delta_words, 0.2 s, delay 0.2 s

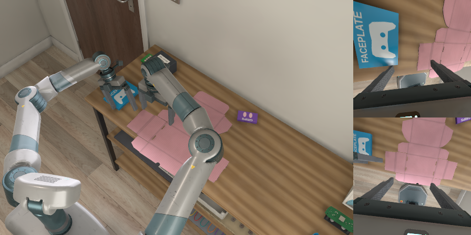R -87 1120 828, 0 100 0, 81 0 -59, 128. L -264 1306 1006, 29 91 -30, 84 -40 -37, 128. Base. Camera 1362, -1 81 59, 100 1 0

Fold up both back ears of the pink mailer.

R right 0 tipaway 0 L right 90 up 14 near 4 tipaway 8 cw 6 tipleft 8 B500500500
